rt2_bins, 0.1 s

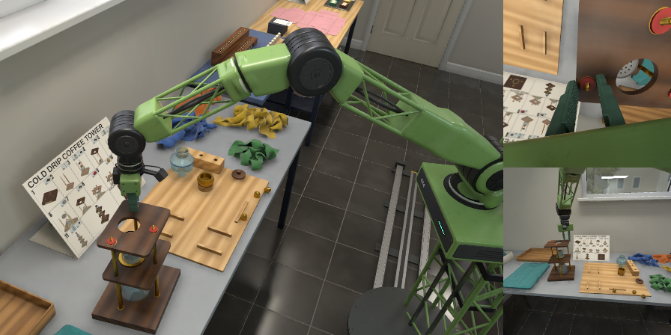R 1072 190 312, 0 -1 -100, -18 98 -1, 29. Base. Camera 816 1063 1189, -4 -78 -63, -99 -3 10

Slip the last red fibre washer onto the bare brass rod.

0 128 128 135 128 128 128 182 128 128 128
